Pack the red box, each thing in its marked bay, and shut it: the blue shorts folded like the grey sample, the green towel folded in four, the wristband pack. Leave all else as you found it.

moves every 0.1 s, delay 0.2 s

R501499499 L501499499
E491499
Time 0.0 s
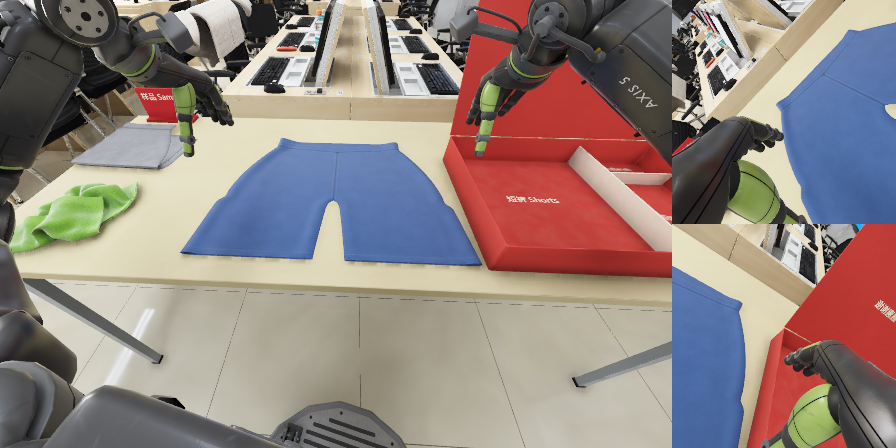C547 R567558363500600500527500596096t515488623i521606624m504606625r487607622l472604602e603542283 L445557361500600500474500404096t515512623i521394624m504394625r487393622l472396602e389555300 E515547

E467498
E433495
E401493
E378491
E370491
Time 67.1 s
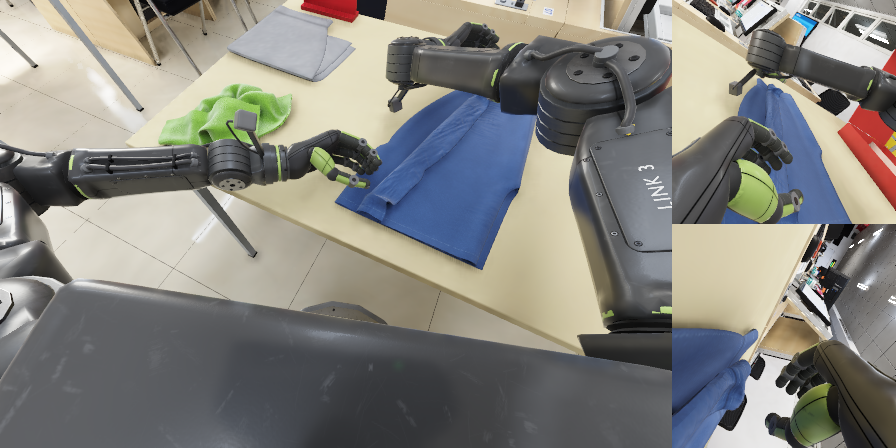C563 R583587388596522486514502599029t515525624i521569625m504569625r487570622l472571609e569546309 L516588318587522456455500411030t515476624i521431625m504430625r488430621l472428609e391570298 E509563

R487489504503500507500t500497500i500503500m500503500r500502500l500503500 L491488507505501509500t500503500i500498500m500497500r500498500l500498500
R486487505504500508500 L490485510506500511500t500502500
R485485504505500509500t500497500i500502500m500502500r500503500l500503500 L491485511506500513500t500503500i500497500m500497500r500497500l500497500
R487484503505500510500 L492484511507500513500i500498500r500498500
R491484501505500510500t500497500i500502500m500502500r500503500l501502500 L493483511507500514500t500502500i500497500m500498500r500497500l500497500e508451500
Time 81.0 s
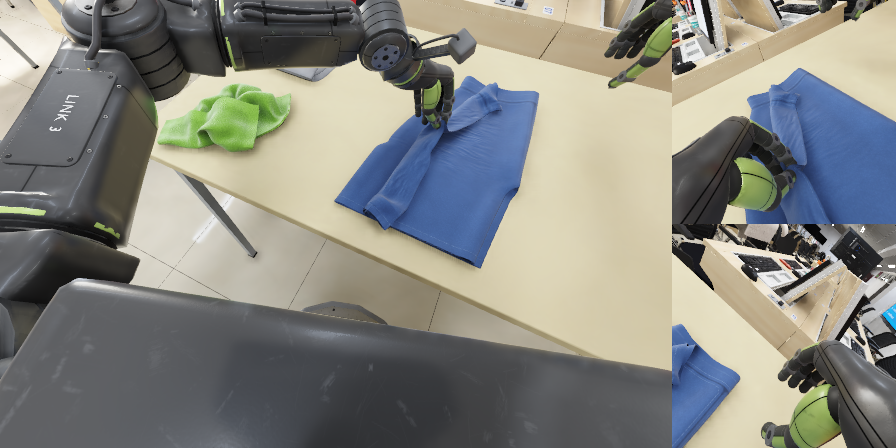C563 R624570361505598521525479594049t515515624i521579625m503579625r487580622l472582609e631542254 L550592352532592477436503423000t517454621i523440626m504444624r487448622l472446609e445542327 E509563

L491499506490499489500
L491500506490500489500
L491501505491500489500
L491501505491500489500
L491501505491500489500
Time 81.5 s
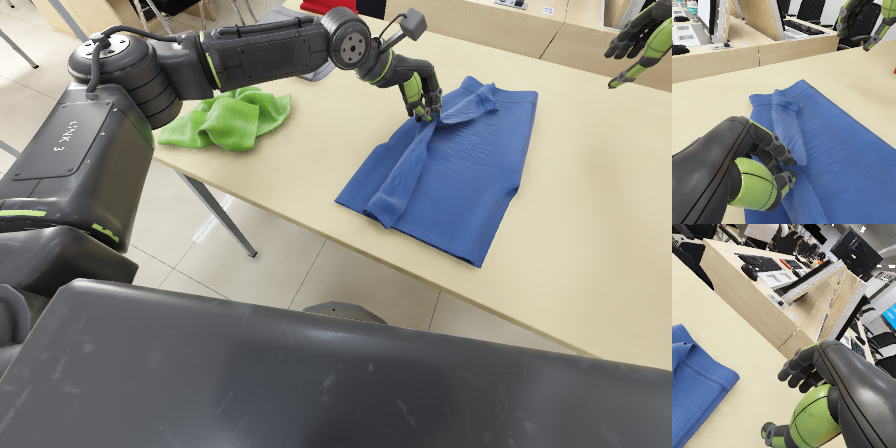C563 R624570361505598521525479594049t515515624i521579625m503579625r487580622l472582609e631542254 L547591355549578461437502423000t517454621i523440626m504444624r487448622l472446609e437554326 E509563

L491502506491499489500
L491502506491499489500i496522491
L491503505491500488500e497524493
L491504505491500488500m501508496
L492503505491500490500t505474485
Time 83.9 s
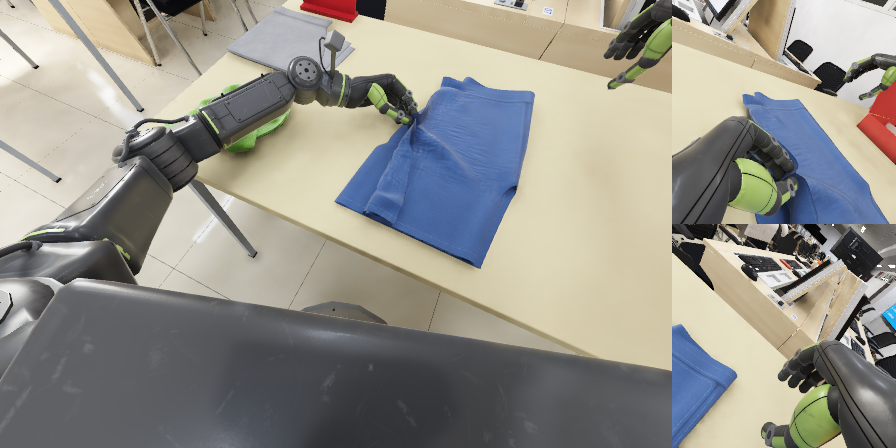C563 R624570361505598521525479594049t515515624i521579625m503579625r487580622l472582609e631542254 L540593359573537443438501422005t515462623i519442625m504442625r487442621l473440609e431581318 E509563

L497498499m500496500l500495500
L496498499t500504500i499494501m500495500r500494500l500495500
L495498499t500504500m500496500l500496500
L495499500i500497500m500497500l500497500
hold
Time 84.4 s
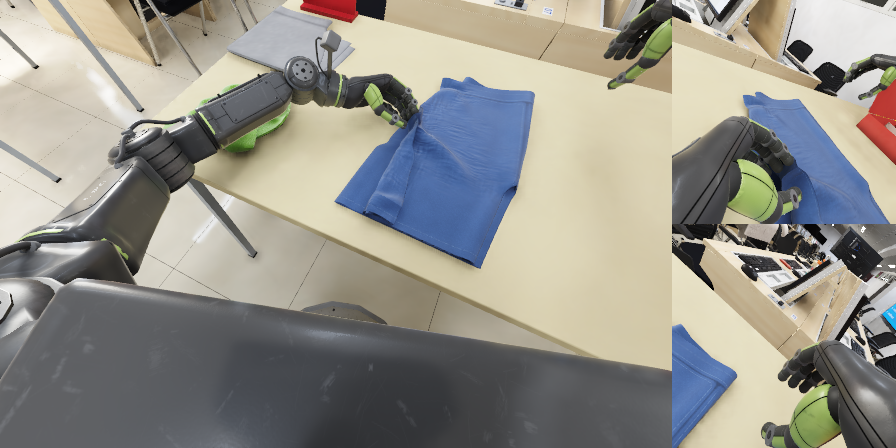C563 R624570361505598521525479594049t515515624i521579625m503579625r487580622l472582609e631542254 L539593358573537443438502422025t515473624i521433625m504433625r487432622l473430609e430581318 E509563

hold
hold
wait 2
L494496500501500502500t500501500i500499500m500499500r500499500l500499500
L489493501503500504500t500503500i500497500m500498500r500497500l500498500
L483489503506500506500m500498500l500498500
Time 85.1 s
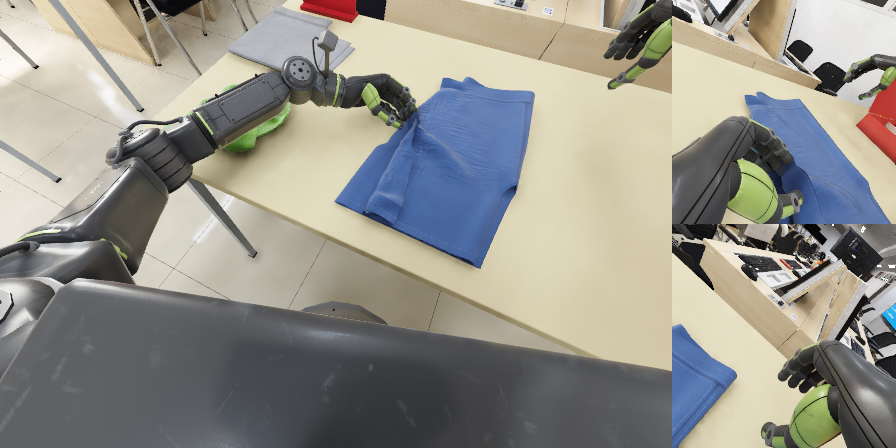C563 R624570361505598521525479594049t515515624i521579625m503579625r487580622l472582609e631542254 L538593358573537443438501422031t515476624i521430625m504430625r487429621l473427609e429581317 E509563

L479487503507501508500t500503500i500497500m500497500r500497500l500497500
L478485501508501510500
L481484497510501511500l500498500
L486483494510500512500e485469503
L490483492510500512500e488467503
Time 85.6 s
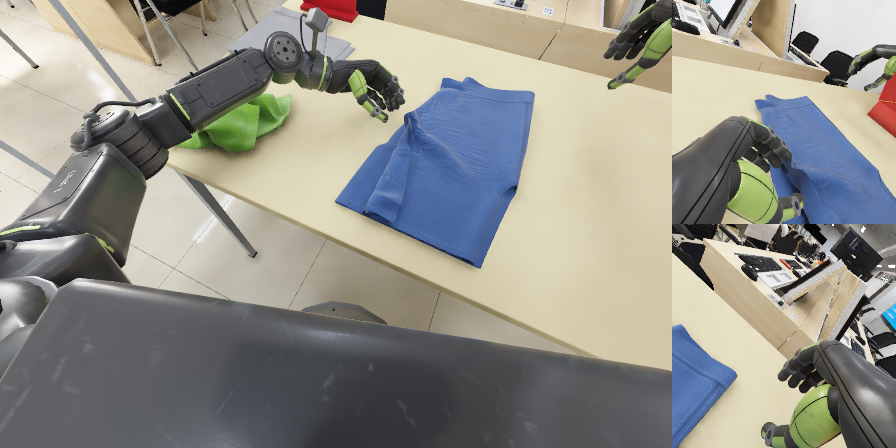C563 R624570361505598521525479594049t515515624i521579625m503579625r487580622l472582609e632542254 L529589360567552447437502422038t514480624i521426625m504426625r487426622l472424609e422572319 E509563

L491484491510501512500
L491485489510501512500
L492485488510500512500
L493485487510500512500
L493486487510501512500
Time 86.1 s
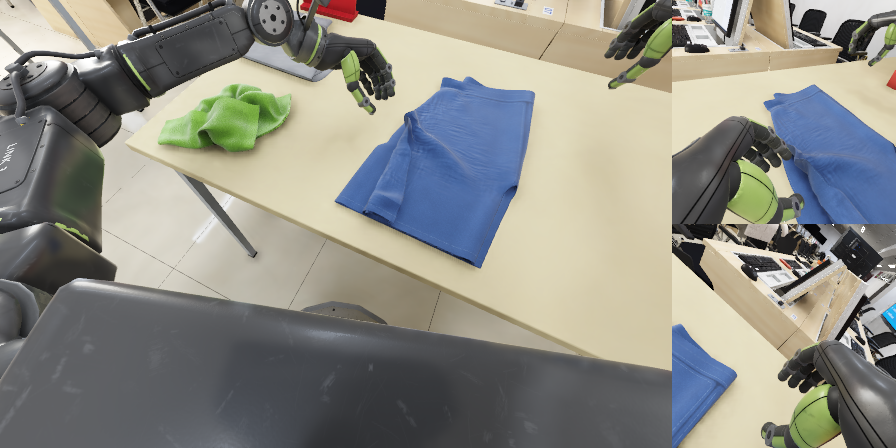C563 R624570361505598521525479594049t515515624i521579625m503579625r487580622l472582609e632542254 L522582357553575459437502423039t514480624i521426625m504426625r487425622l472423609e415556319 E509563

L493487486510501512500
L494488487509500510500
L495490488507500508500
L496493491505501506500
L497495493504501504500
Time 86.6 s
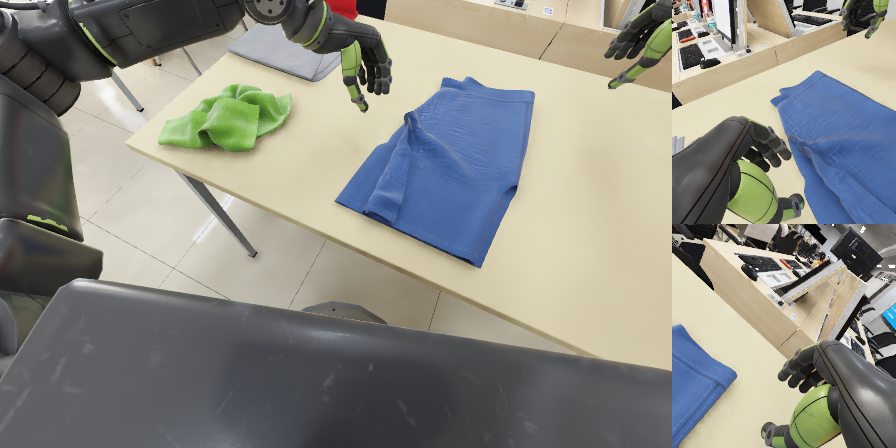C563 R624570361505598521525479594049t515515624i521579625m503579625r487580622l472582609e631542254 L518576351535590475436503423039t514480624i521426625m504426625r487425622l472423609e413543319 E509563

L498498496502500502500
hold
L499499499
hold
hold
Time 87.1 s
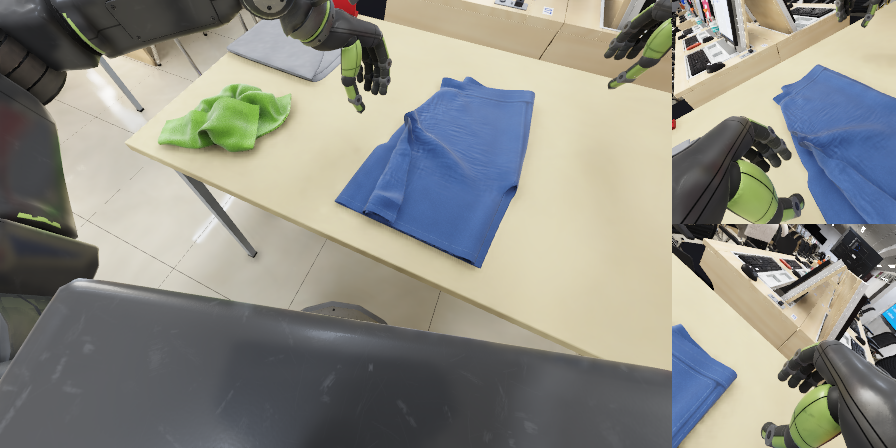C563 R624570361505598521525479594049t515515624i521579625m503579625r487580622l472582609e631542254 L516574348528594481436504423039t514480624i521426625m504426625r487425622l472423609e413540318 E509563

hold
L500499499
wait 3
L500499495501502501500t501502500i500499500m500498500r500498500l500499500e501496500
L501499491501505503500t501505500i500496500m500496500r500496500l500496500e501494500
L502499486502508504500
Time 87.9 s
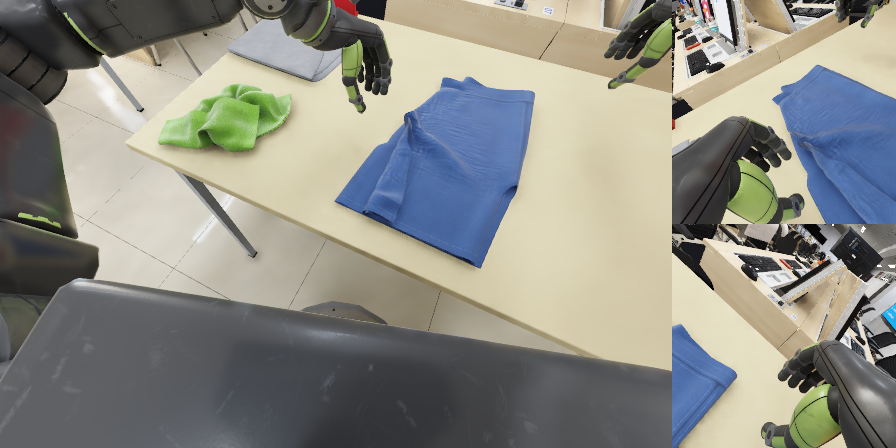C563 R624570361505598521525479594049t515515624i521579625m503579625r487580622l472582609e631542254 L517574348528594480436503423039t514480624i521426625m504426625r487425622l472423609e413540318 E509563

L502499482503510505500t500505500i500495500m500495500r500495500l500495500
L503499479504512505500t500505500i500495500m500495500r500495500l500496500
L503500477504514506500t500505500i500495500m500495500r500495500l500495500
L503501477504515507500t500506500i500494500m500495500r500495500l500495500
L502502477504515507500m500496500r500496500l500496500
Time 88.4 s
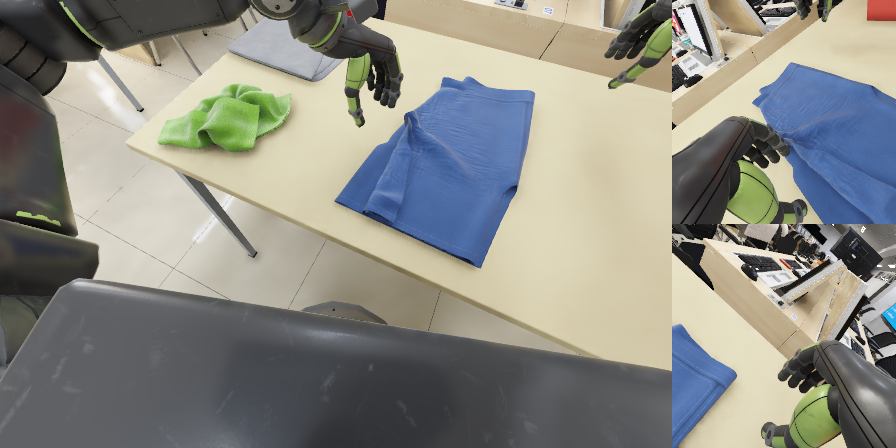C563 R624570361505598521525479594049t515515624i521579625m503579625r487580622l472582609e632542254 L518575339516597481423501436053t515487624i521419625m504419626r487418622l472417609e415537319 E509563

L501503478504515507500t500506500i500494500m500494500r500494500l501497500
L500503479504515507500
L500504479504515507500t500507500i500494500m500493500r500493500l500494498
L499505480504514507500
L497506481504514507500t500507500i500493500m500493500r500493500l499493497e508494502
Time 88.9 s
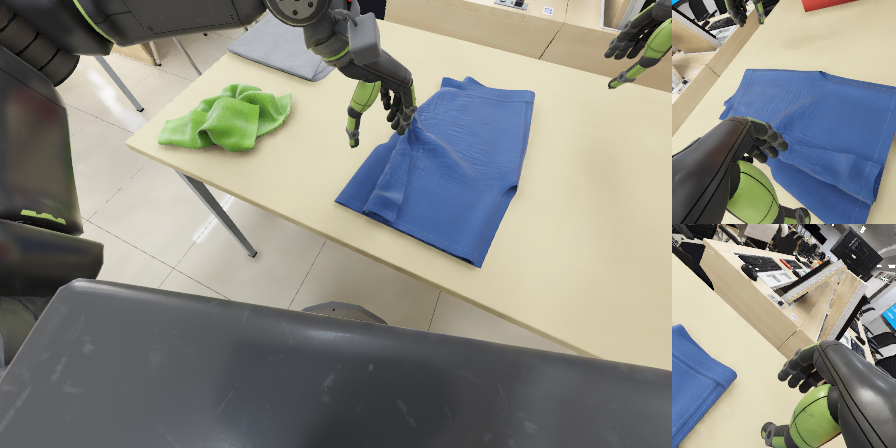C563 R624570361505598521525479594049t515515624i521579625m503579625r487580622l472582609e631542254 L518577329500599486409494458067t515494624i521412625m504412626r487411622l473410609e420535321 E509563

L496506482504515506500t500505500e508493501
L496508483504515506500t500506500i499493500m500494500r500494500l500495497e507498502
L494511484503515506500t500505500m500495500r500495500l500494497
L494517485501516505500t500506500i500495500m500494500r500494500l500493497
L494523486500516505500t500505499i500495499m500494499r500494500l499494497
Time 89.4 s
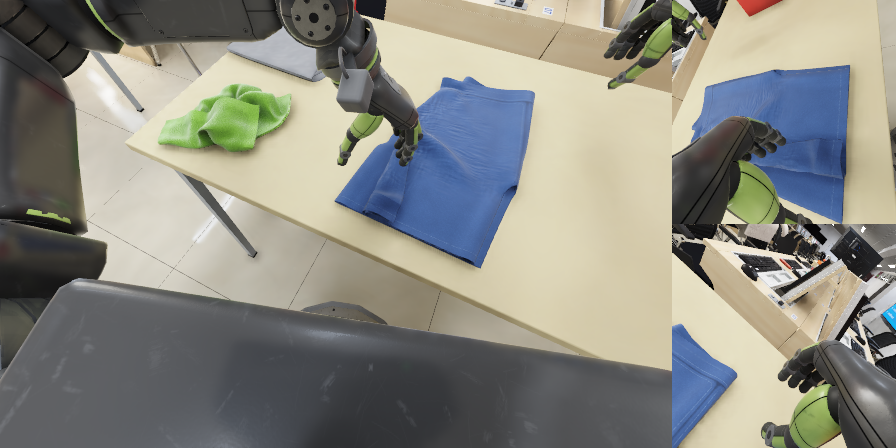C563 R624570361505598521525479594049t515515624i521579625m503579625r487580622l472582609e631542254 L516581319483599497402483486088t515505624i521401625m504402626r487401622l473404607e424533322 E509563

L494526487500514504500t500504499l499495497
L495524489500511503500t500503499i500498499m500496500r500497500l499496498
L496518492500508502500
L497511495500506502500i500497499
L498505498
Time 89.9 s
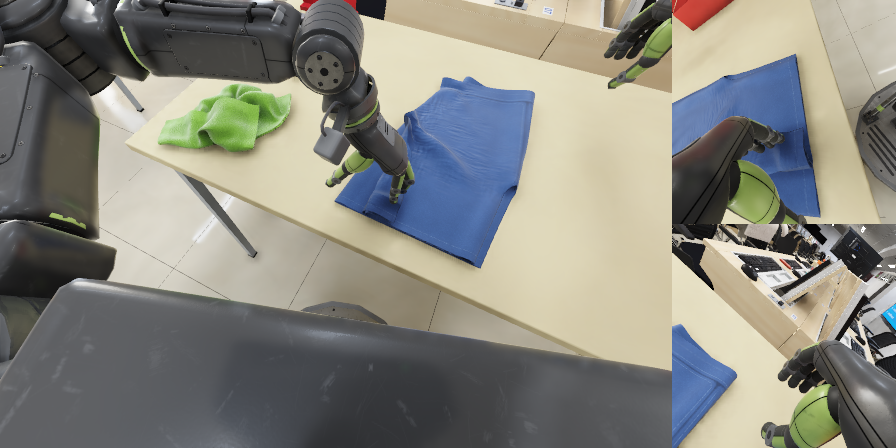C563 R624570361505598521525479594049t515515624i521579625m503579625r487580622l472582609e631542254 L513594313475597503404475511096t515512623i521398625m503394625r487394622l472396602e426539324 E509563

L499501499
hold
hold
L501501498
L503502498
L503503497
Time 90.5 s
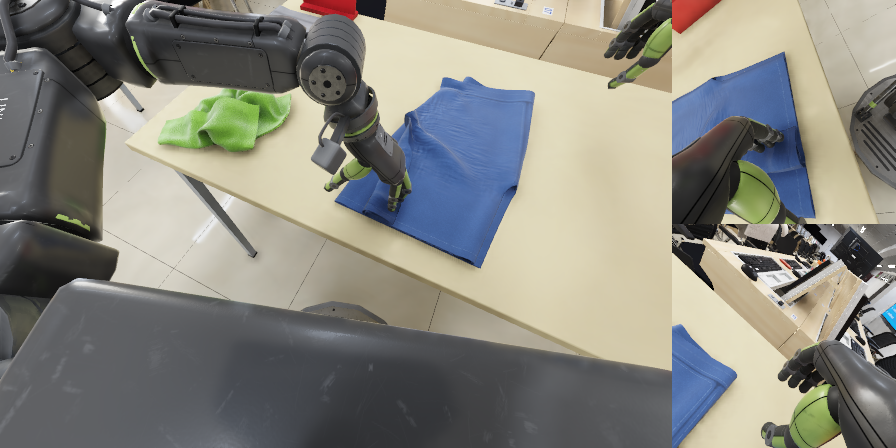C563 R624570361505598521525479594049t515515624i521579625m503579625r487580622l472582609e631542254 L513596312474596504405474515096t515512623i521395625m503393625r487393622l471395602e427541324 E509563

L503503497501500499500
hold
hold
hold
hold
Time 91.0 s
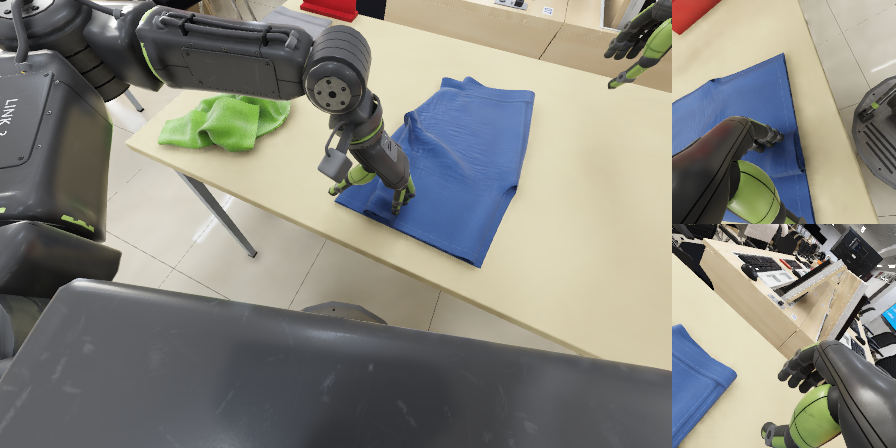C563 R624570361505598521525479594049t515515624i521579625m503579625r487580622l472582609e631542254 L514598311475597504404474515096t515512623i521395625m503393625r487393622l471395602e429542324 E509563

L499500500
hold
L499501499
hold
L499500499
hold
L499500499
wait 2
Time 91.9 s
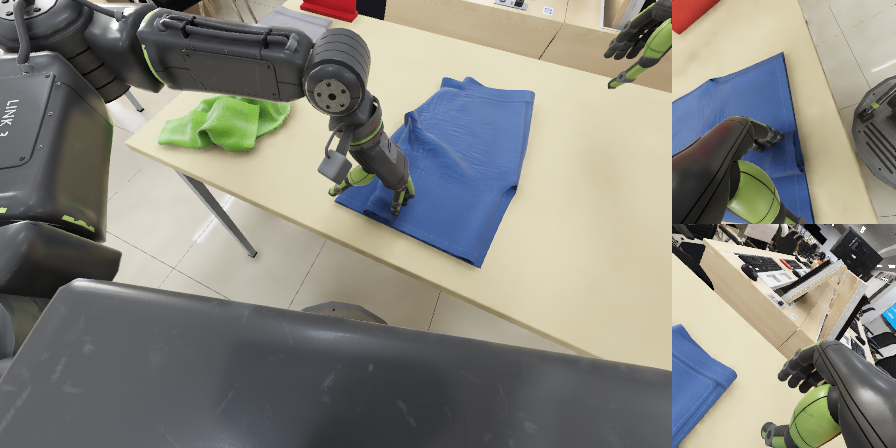C563 R624570361505598521525479594049t515515624i521579625m503579625r487580622l472582609e631542254 L514598311475597504404474515096t515512623i521395625m503393625r487393622l471395602e429542324 E509563

Lm501500500
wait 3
L497500500m500501500
L494500502
L491500503
L489500504
L487500504
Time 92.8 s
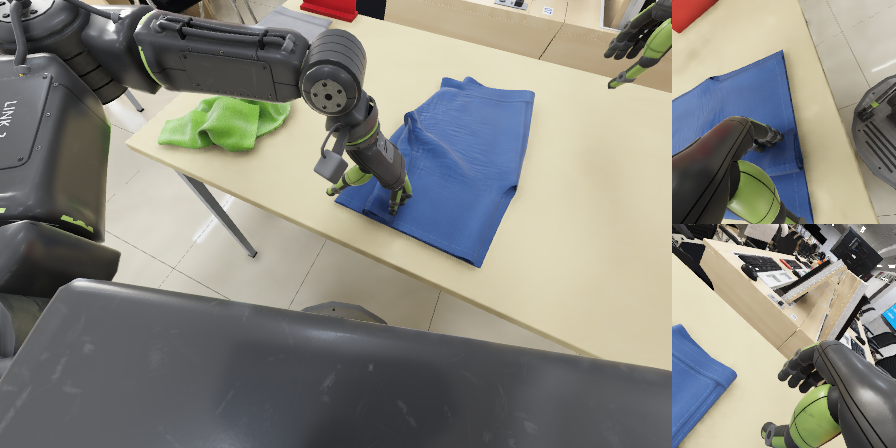C563 R624570361505598521525479594049t515515624i521579625m503579625r487580622l472582609e631542254 L513599312475597504404474515096t515512623i521395625m504394625r487393622l471395602e428543324 E509563

L486500504
L487501504
L487501504500499501500
L487500504
L487500505m500501500
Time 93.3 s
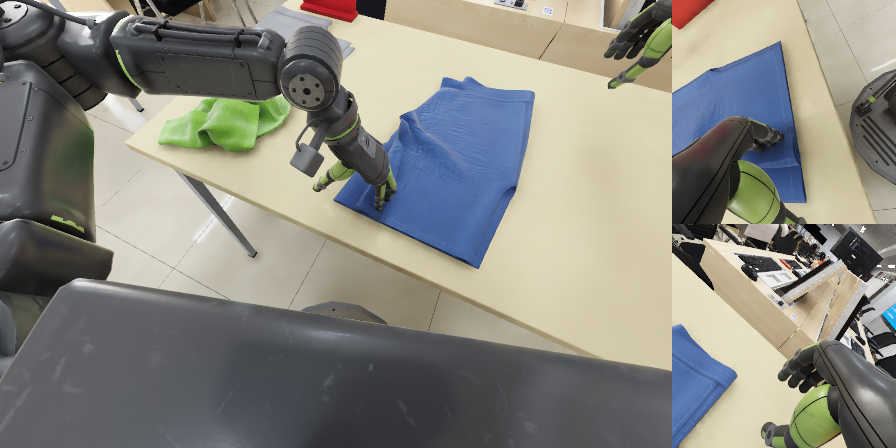C563 R624570361505598521525479594049t515515624i521579625m503579625r487580622l472582609e631542254 L507599314475597504404475515096t515512623i521395624m504393625r487393622l471395602e421544322 E509563

L489500504
L492500502r501500500
L495500500
L497500500
hold
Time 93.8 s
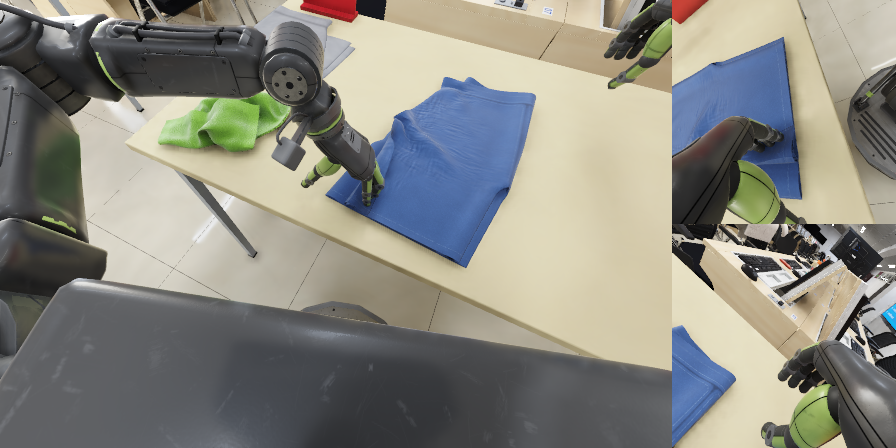C563 R624570361505598521525479594049t515515624i521579625m503579625r487580622l472582609e631542254 L502599316475597504404474514096t515513623i521395624m504393625r488393622l471395602e416544320 E509563

Lm500502501
Lm500503501
L499500499
hold
R498498498
R494498496499498500500 Lr499500500
R490499492499497500500
R485499487499495500500
R480499484498493499500 Lm499503500
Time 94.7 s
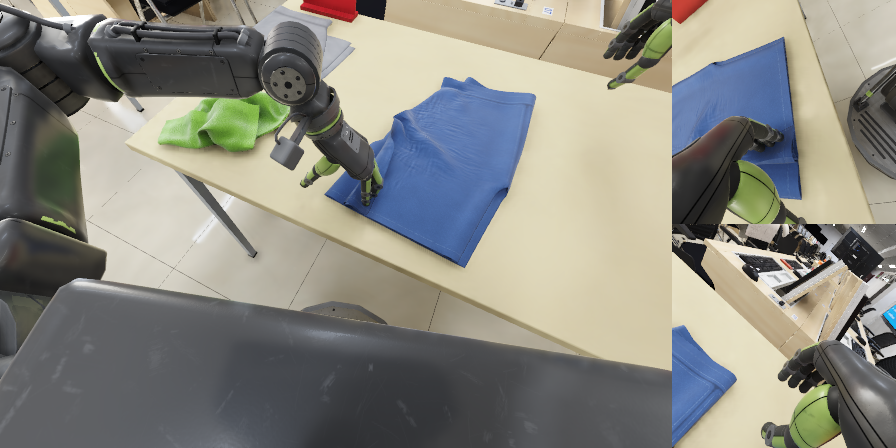C563 R623570360504598520524479595049t515515624i521579625m503579625r487580622l472582609e631542254 L502599317475597504404474514096t515513623i521395624m504393625r488393622l471395602e416544320 E509563

R475500481498492499500 Lm499504501
R472501479498491500500
R471502479497490500500
R472503480497490500500
R472504480497491500500 Lm500502500r501501500
